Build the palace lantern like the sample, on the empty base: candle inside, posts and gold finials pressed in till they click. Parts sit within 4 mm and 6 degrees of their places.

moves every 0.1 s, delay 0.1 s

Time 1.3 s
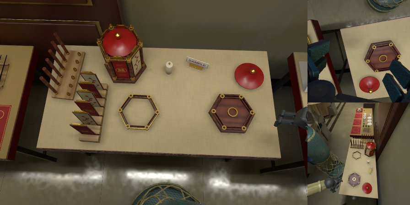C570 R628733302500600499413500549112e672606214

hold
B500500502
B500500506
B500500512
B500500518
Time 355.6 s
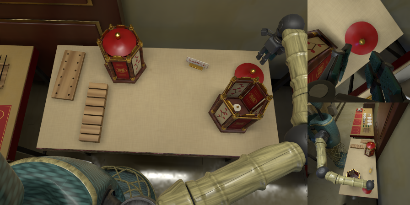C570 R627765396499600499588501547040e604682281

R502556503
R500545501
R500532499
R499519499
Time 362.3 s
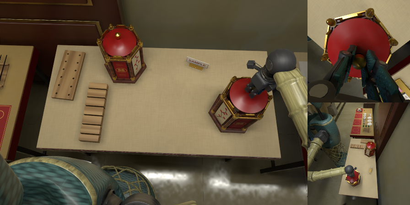C570 R597733342500600500588500547023e615675224

R499504500
R499504500
R499504500
R499504500
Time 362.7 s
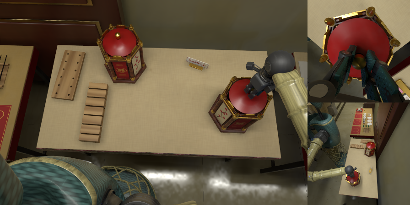C570 R597736342500600500588500547023e615675224

R499504500
R499503500
R499503500
R499504500
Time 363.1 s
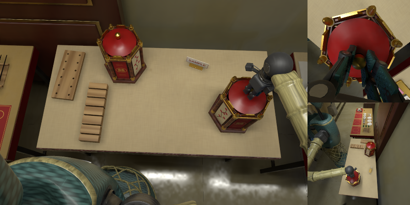C570 R597738342500600500588500547023e615675224

R499504500
R499499500
hold
hold
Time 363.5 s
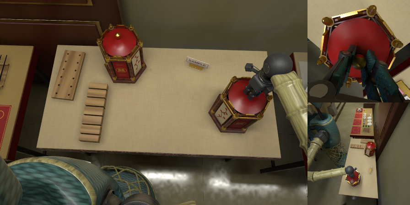C570 R597738342500600500588500547023e615675224

hold
hold
hold
R499499500500500500527
hold
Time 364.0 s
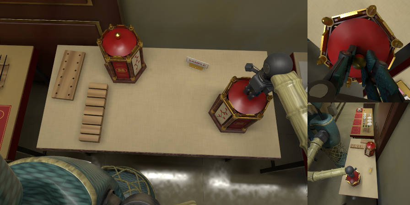C570 R597738342500600500588500547024e615675224

hold
hold
hold
R499492500
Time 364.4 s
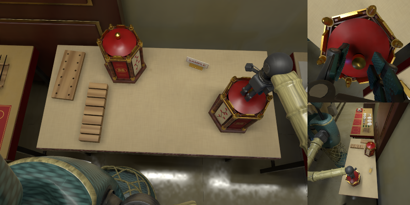C570 R597738342500600500588500547050e615675224

R499481500
R498468499
R496457498
R488455492
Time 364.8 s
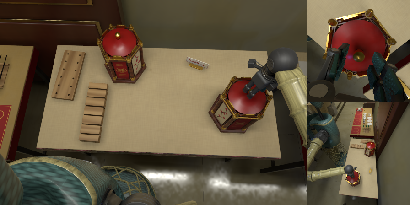C570 R596723342500600501588500547050e615674223

R477459485
R466468477
R458479471499500500500
R459487471
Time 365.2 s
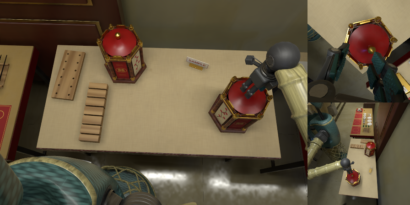C570 R583711333501600501588499547050e615673218

R463490474
R472493480
R480496487
R489498493
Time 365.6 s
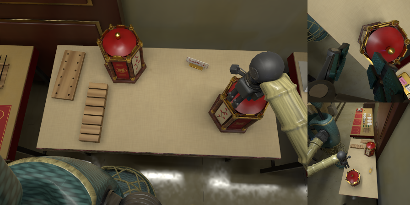C570 R571708324501600500588499547050e615674215

hold
hold
R499500500
hold
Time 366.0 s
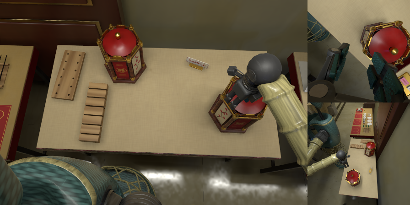C570 R570708323500600500588500547050e615674214

hold
R500500499
hold
hold
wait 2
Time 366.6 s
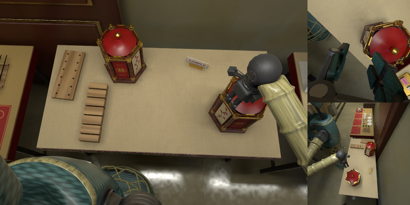C570 R571708323500600500588500547050e615674214

hold
hold
hold
hold
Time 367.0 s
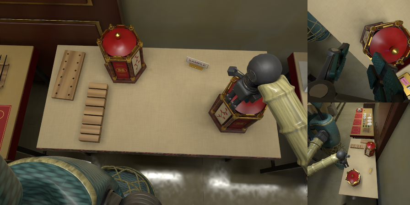C570 R571708323500600500588500547050e615674214

hold
hold
hold
hold
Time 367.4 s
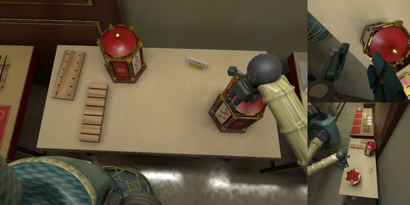C570 R571708323500600500588500547050e615674214

done
